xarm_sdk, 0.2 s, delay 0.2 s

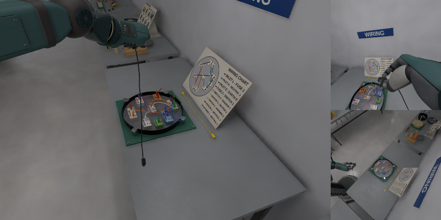R 480 -379 542, 74 0 -67, -1 -100 0, 2, tips 15 36 124, 16 60 125, 6 45 63. Base. Camera -85 -341 766, 74 -18 -65, -23 -97 0
arm.set_servo_cartesian([480.2, -379.0, 542.0, -179.9, -48.1, -0.4])
arm.set_gripper_position(14)
arm.move_thumb(15.1, 35.9, 123.6)
arm.move_index(16.2, 59.9, 125.5)
arm.move_middle(6.2, 45.2, 63.5)
base.move(0.0, 0.0, 0.0)

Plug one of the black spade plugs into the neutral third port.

arm.set_servo_cartesian([481.8, -379.7, 540.9, -180.0, -47.9, -0.5])
arm.set_gripper_position(0)
arm.move_thumb(15.8, 41.5, 122.1)
arm.move_index(17.0, 54.2, 123.9)
arm.move_middle(6.2, 45.3, 63.1)
base.move(-44.0, -0.7, 1.7)
